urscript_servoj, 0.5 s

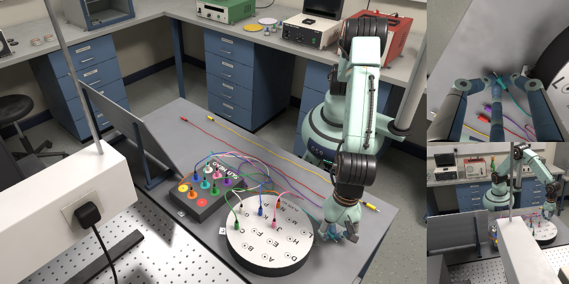R joints -27 32 88 -5 52 108, 471 253 14, -1 0 -100, 21 -98 0, 7, tips 0 -12 145, 13 9 146, -8 2 143. Torso joints 232. Base. Camera 1043 399 766, -53 -57 -63, -70 71 -4
servoj([-0.4780, 0.5644, 1.5332, -0.0953, 0.9050, 1.8876])
rq_move(242)
set_thumb([0.000, -0.012, 0.145])
set_index([0.013, 0.009, 0.146])
set_middle([-0.008, 0.002, 0.143])
set_torso([0.232])
set_base([0.000, 0.000, 0.0000])

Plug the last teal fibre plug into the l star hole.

servoj([-0.4905, 0.5389, 1.5761, -0.0997, 0.8889, 1.8693])
rq_move(255)
set_thumb([0.000, -0.004, 0.141])
set_index([0.001, -0.003, 0.138])
set_middle([-0.002, 0.005, 0.141])
